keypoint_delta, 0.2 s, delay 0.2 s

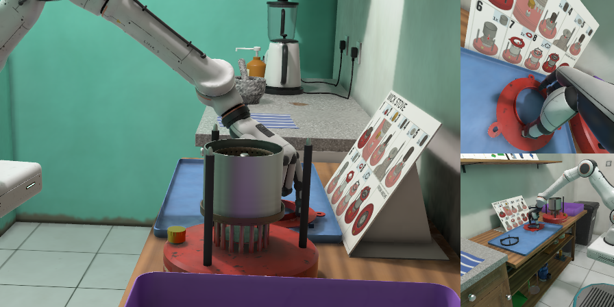R 104 455 1416, 0 100 0, 90 -1 -43, 78, tips 21 -2 177, 21 133 179, 9 61 94, -14 58 84, -30 57 76. Camera 492, 1 24 97, 100 -3 0

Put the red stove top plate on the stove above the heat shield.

R500493499513500495487501507t501528501i502474501m501502495r499502496l500501497
